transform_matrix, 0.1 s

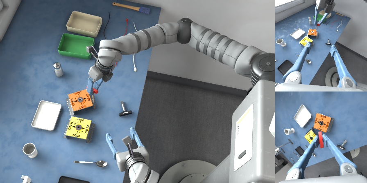R 660 -184 169, 28 19 -94, -50 -81 -31, 10. L 496 22 259, 42 -71 -57, -88 -47 -6, 74. Camera 425 415 1368, 4 -46 -88, -98 -18 6
right matrix: 0.818 -0.501 0.282 0.660 -0.560 -0.806 0.190 -0.184 0.132 -0.314 -0.940 0.169; gripper: 0.010
left matrix: 0.222 -0.881 0.417 0.496 -0.530 -0.468 -0.707 0.022 0.818 -0.064 -0.571 0.259; gripper: 0.074

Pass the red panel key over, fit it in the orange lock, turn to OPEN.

right matrix: 0.729 -0.620 0.291 0.681 -0.648 -0.761 0.002 -0.184 0.220 -0.190 -0.957 0.162; gripper: 0.000
left matrix: 0.222 -0.881 0.417 0.496 -0.529 -0.468 -0.708 0.022 0.819 -0.064 -0.570 0.259
